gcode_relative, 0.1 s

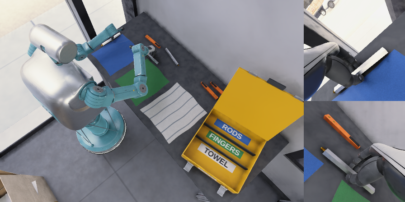R 622 -135 17, 0 0 -100, 99 -13 0, 15, tips 15 33 124, 21 62 125, 4 63 125. L 560 221 15, 0 0 -100, -19 -98 0, 19, tips 15 -28 124, 21 -61 125, 4 -62 125. Base. Camera -47 -779 1339, 27 28 -92, 64 -77 -4

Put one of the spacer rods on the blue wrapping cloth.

T1 G91 G1 X0.0 Y0.0 Z0.0 A0.0 B0.0 C0.0 S0.0
T2 G91 G1 X0.0 Y0.0 Z0.0 A0.0 B0.0 C0.0 S1.6
T2 M100 (thumb) 0.9 -5.9 -2.1
T2 M100 (index) 0.0 3.8 -0.8
T2 M100 (middle) 0.0 2.6 -1.2
